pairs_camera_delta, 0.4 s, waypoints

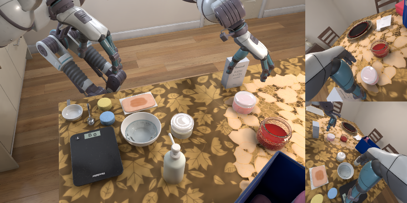R -170 -133 766, 1 71 71, 87 34 -36, 119, tips 21 -14 152, 30 130 154, 6 130 155. L 368 -111 949, 1 69 72, -95 -23 23, 108, tips 21 6 153, 30 -122 154, 6 -122 155. Camera 768, -1 -71 -71

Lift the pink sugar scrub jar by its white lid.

R: position x=+2 y=+0 z=+1 rotation rx=+0.1 ry=+0.4 rz=+0.0 | L: position x=+15 y=+55 z=+16 rotation rx=-0.9 ry=-0.8 rz=-1.5 grip=+1 thumb thumb_x=+0 thumb_y=+1 thumb_z=+0 index index_x=+0 index_y=+0 index_z=+1 middle middle_x=+0 middle_y=+0 middle_z=+0
